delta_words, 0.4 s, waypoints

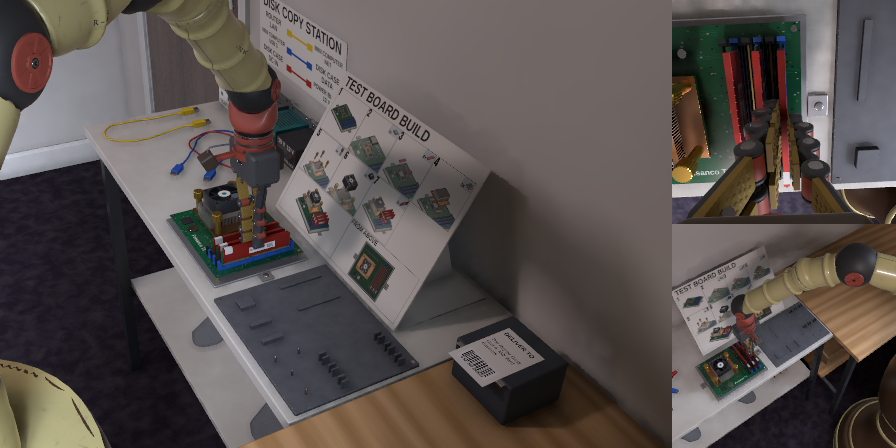R -104 771 1122, 1 100 -2, 51 -2 -86, 5. Camera 830, 2 55 83, 100 -4 0

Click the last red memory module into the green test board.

R down 16 near 4 tipaway 0 close 5
